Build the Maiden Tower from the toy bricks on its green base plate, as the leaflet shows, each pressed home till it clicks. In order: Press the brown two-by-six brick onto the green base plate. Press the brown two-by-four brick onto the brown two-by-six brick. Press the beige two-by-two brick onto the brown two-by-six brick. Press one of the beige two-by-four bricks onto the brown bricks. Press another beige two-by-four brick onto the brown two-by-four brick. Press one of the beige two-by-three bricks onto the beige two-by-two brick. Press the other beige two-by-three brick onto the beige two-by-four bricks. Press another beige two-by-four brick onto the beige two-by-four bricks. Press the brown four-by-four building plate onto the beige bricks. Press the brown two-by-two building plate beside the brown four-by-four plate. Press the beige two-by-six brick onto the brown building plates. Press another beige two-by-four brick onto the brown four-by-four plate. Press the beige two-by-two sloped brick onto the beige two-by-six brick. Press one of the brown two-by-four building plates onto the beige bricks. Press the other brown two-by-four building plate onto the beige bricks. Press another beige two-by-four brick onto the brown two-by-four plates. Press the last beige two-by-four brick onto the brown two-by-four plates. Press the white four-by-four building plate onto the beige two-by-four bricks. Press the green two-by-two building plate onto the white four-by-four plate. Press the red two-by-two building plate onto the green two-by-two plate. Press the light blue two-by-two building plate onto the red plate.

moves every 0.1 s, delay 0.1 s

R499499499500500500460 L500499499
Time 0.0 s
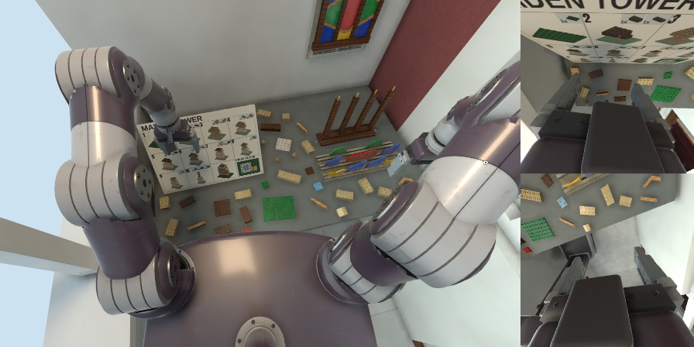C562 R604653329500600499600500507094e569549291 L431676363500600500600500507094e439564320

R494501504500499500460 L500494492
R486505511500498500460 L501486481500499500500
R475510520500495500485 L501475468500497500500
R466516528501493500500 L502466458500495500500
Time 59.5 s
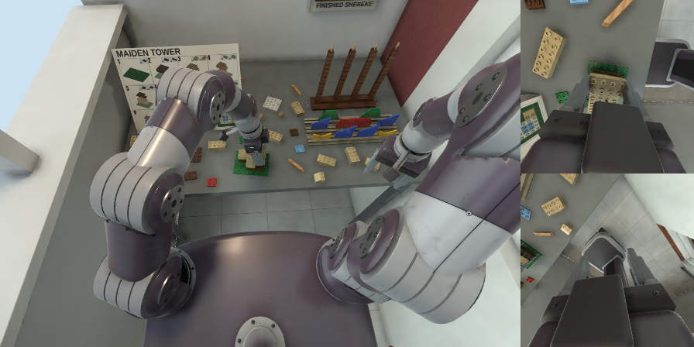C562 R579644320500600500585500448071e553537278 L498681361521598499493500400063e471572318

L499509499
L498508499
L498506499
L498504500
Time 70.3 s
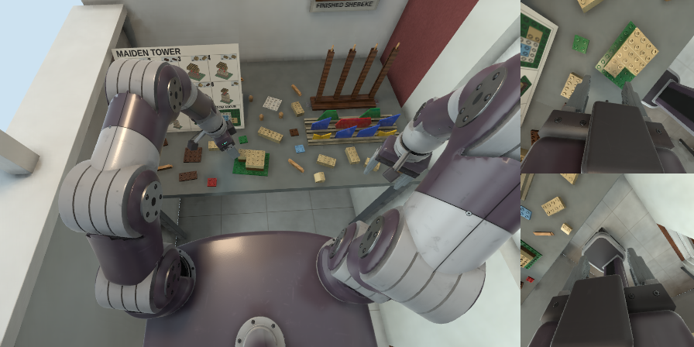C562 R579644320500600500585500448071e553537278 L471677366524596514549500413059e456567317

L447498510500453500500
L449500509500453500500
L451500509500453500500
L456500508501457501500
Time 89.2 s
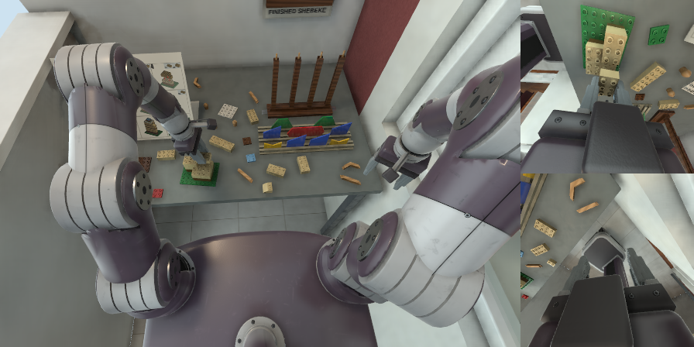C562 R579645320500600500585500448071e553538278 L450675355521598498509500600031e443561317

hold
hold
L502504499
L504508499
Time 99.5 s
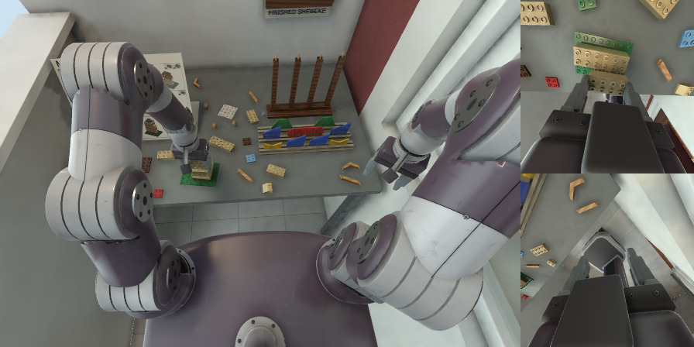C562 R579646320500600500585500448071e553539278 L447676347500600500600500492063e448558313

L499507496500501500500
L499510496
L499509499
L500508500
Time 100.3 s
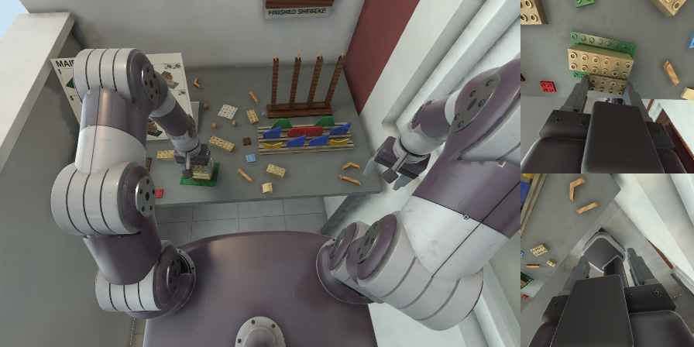C562 R579646320500600500585500448071e553539278 L447683346500600500600500491063e448562316

L500503499
L500505499499500499500
L500507499499500498500
L500509499500500498500
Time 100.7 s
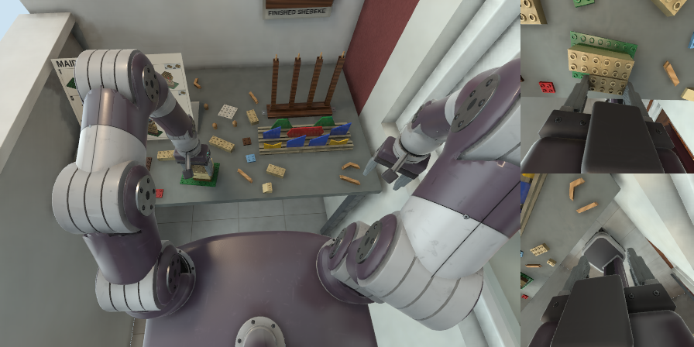C561 R579646320500600500585500448071e553539279 L447683347501600499600499491063e448563317

L500511499501500499500
L500509499501500502500
L500509499501500503500
L500509499499500502500
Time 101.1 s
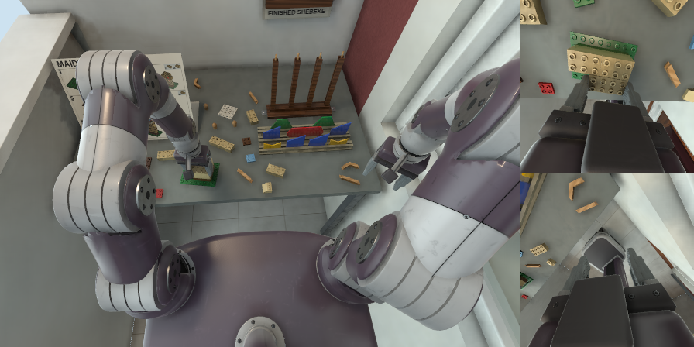C561 R579646320500600500585500448071e553539279 L446684347500600501600501491063e447563318

L499508499
L499504499499500500500
L500500499500500499500
L500499499
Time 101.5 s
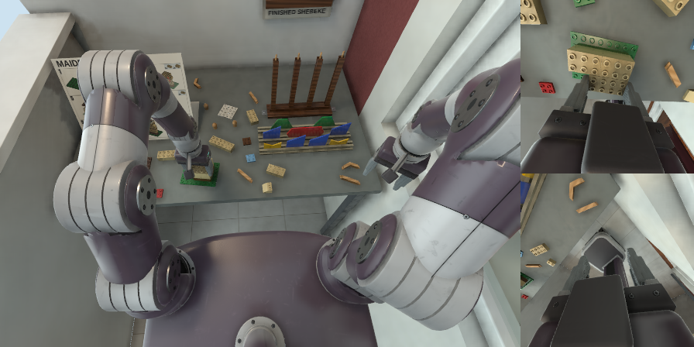C562 R579646320500600500585500448071e553539279 L446684347499600500600501491063e448563317

hold
hold
hold
L500499499500500499514
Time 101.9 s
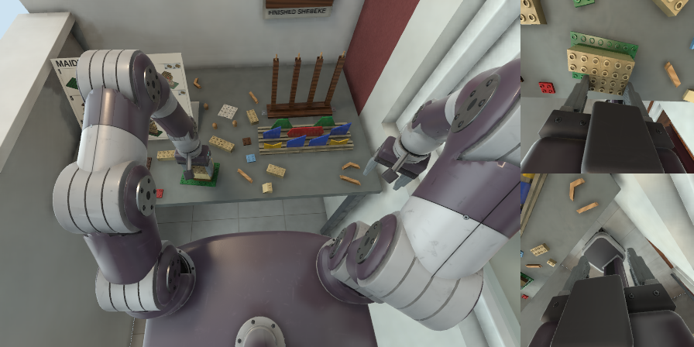C562 R579646320500600500585500448071e553539278 L447684346499600500600501491063e448563317

L500499499500500499508
hold
hold
hold
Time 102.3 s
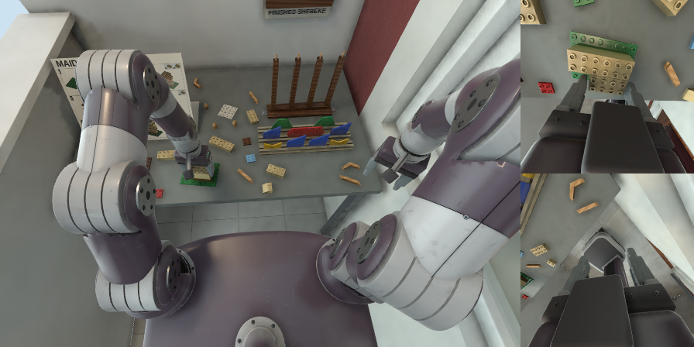C562 R579646320500600500585500448071e553539278 L447684346500600500600500491071e448563317

hold
L499489499
L496479500
L484479503
L469486507500499500505
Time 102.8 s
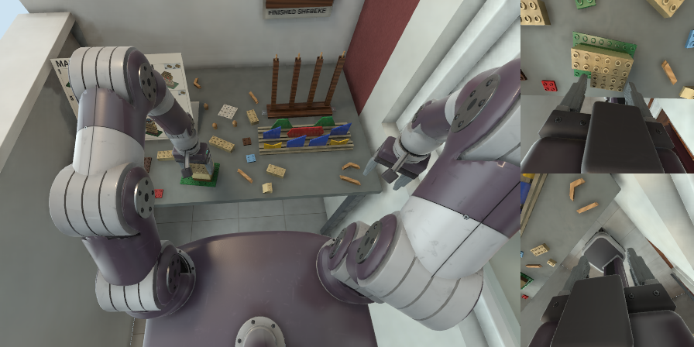C562 R579646320500600500585500448071e553539278 L446679346500600500600500491071e448560314

L453494512500498500500
L442498514500497500500
L438503515500496501500
L438505515500496501500
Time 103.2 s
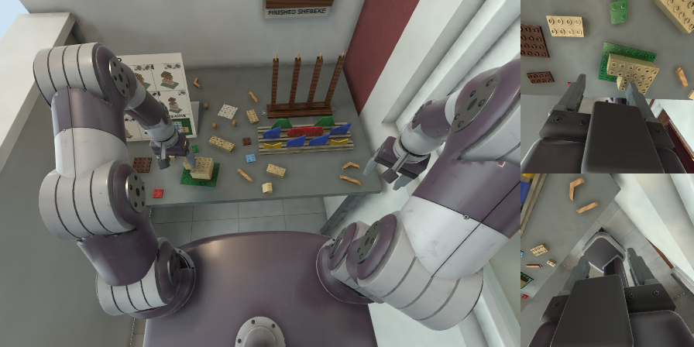C562 R579646320500600500585500448071e553539278 L428676351501600500600499494076e437560314

L438508515500496501500
L439510515500497501500
L446512513500497501500
L456513510
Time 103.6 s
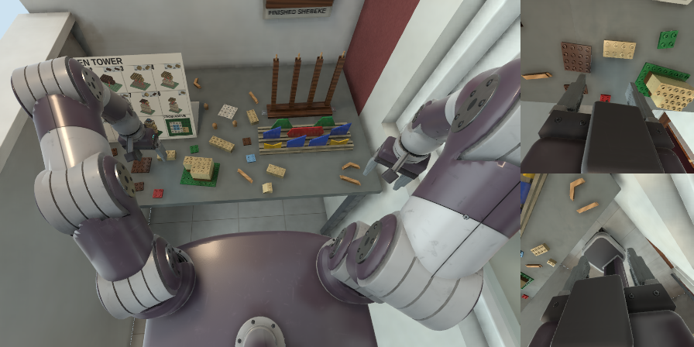C562 R579646320500600500585500448071e553539278 L403679357501600500600499499076e422569317

L471514506
L484513503501499502500
L494508501
hold
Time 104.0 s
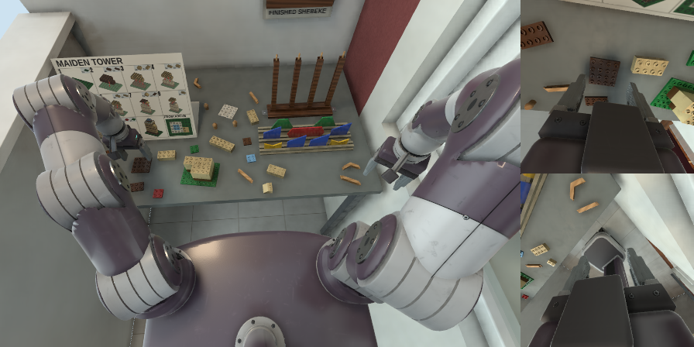C562 R579646320500600500585500448071e553539278 L390685360501600500600499501076e414578319

hold
hold
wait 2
L501499500
hold
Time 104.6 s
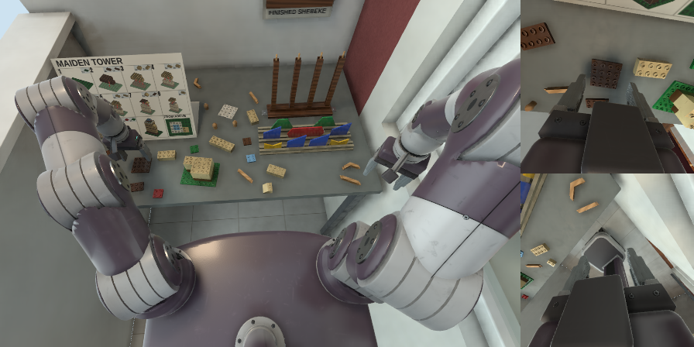C562 R579646320500600500585500448071e553539278 L389686361500600500600500502076e414578319

hold
hold
L498510496
L496520494500499500500
L497523496
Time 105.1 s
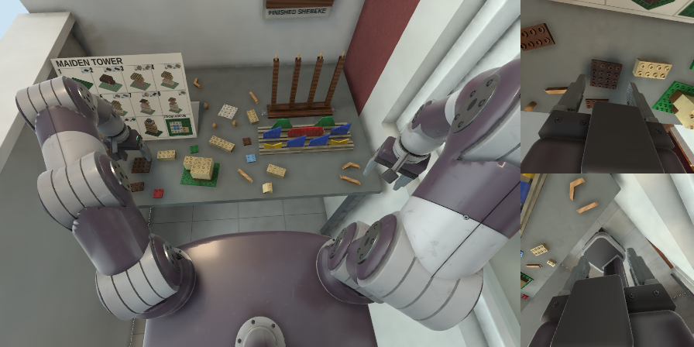C562 R579646320500600500585500448071e553539278 L389687360500600500600500502076e413579319

L499519499500499500500
L500513499
L500507499
L501503499
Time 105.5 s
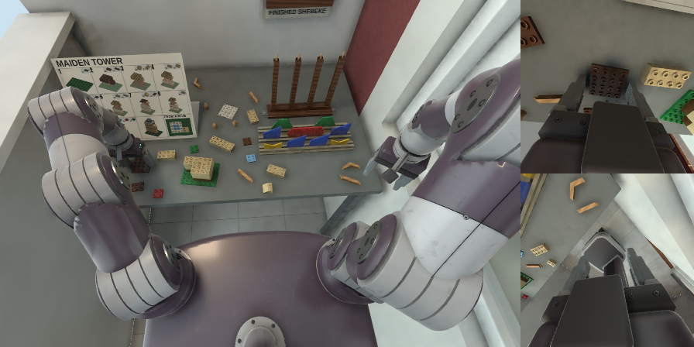C562 R579646320500600500585500448071e553539278 L388696359500600499600500503076e412586321

hold
hold
L500498499501500500460
L500498499501500500460
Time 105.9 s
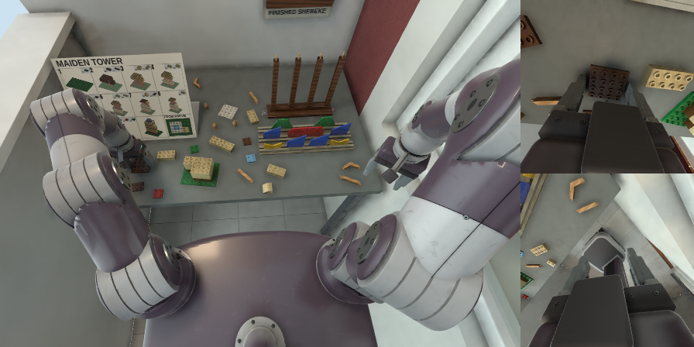C562 R579646320500600500585500448071e553539278 L388697359500600500600500503076e412586321

L500499499500500500460
L500499500500500500490
L501499500500500500490
L501499499500500500490
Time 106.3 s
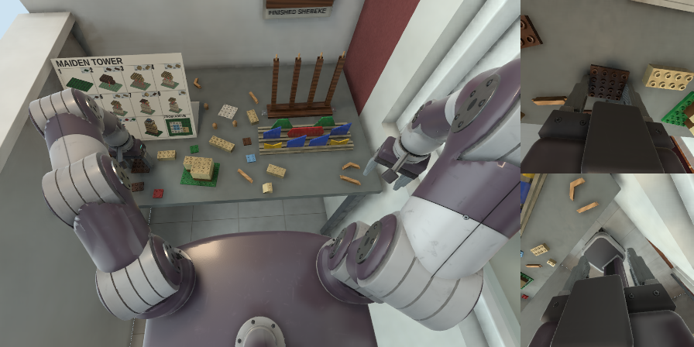C562 R579646320500600500585500448071e553539278 L388697359500600500600500503063e412586321

hold
L500499499
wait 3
L500488499
L502476499
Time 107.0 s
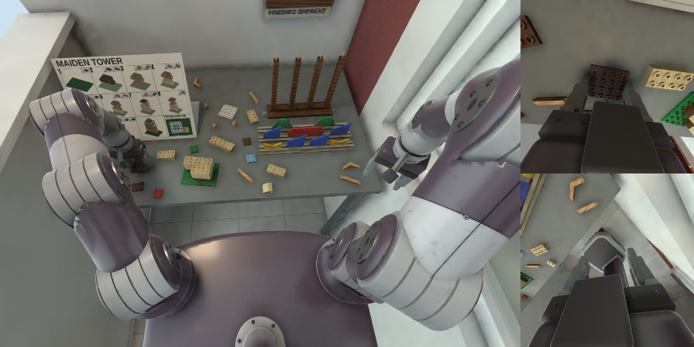C562 R579646320500600500585500448071e553539278 L388697359500600500600500503063e412586321

L508473498500496500500
L518475496500491500500
L532476494500482500500
L545476493499472499500
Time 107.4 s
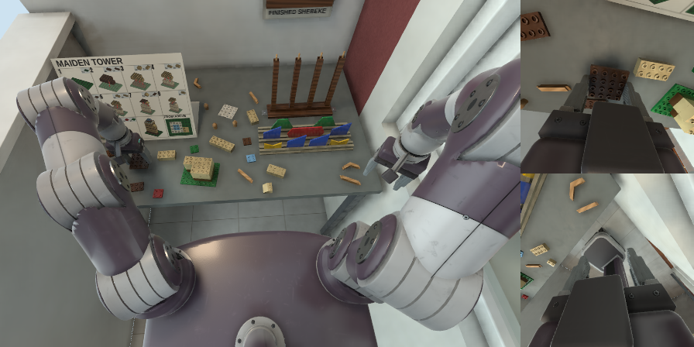C562 R579646320501600500585500448071e553539278 L391687359500600501600500509063e415577319

L552479491499463499500
L555480490499457499500
L555482491500455499500
L555485491500455499500
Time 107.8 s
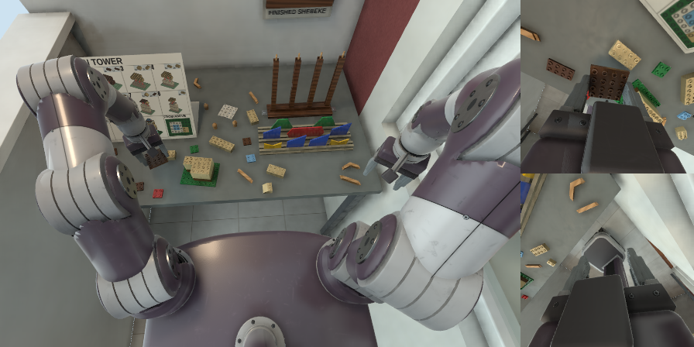C562 R579646320501600500585500448071e553539278 L412678356499600500582501557063e428565316

L556488490500456499500
L556491490500459498500
L550497491500468498500
L541503493499477499500
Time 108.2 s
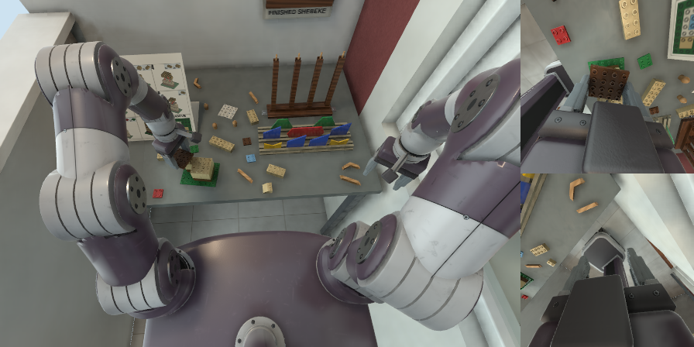C562 R579646320501600500585500448071e553539278 L435673353499600501533500594063e441558313

L527508495499486499500
L514511497500492499500
L506508498
hold
